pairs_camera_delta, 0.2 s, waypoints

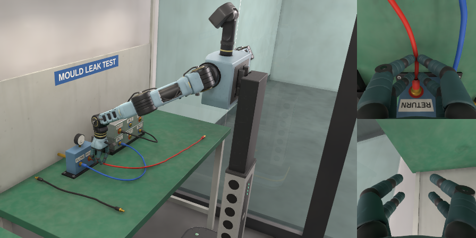R 24 -167 2370, -50 50 71, -67 29 -68, 44, tips 19 -30 131, 19 30 131, -19 30 131, -19 -30 131. L -397 207 1772, -12 91 40, -46 31 -83, 2, tips 19 9 132, 19 -10 132, -19 -10 133, -19 10 133. Base. Camera 948, 7 -92 -38

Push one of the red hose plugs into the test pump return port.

R: position x=-3 y=+1 z=+2 rotation rx=-0.1 ry=+0.1 rz=-0.2 thumb thumb_x=+0 thumb_y=+0 thumb_z=+0 index index_x=+0 index_y=+0 index_z=+0 middle middle_x=+0 middle_y=+1 middle_z=+0 ring ring_x=+0 ring_y=+0 ring_z=+0 | L: position x=-4 y=-3 z=+2 rotation rx=+0.7 ry=-0.3 rz=+0.8 grip=-2 thumb thumb_x=+0 thumb_y=-37 thumb_z=-28 index index_x=+0 index_y=+49 index_z=-46 middle middle_x=+0 middle_y=+48 middle_z=-46 ring ring_x=+0 ring_y=-48 ring_z=-46 | base forward=+0 left=+0 turn_left=+0.0
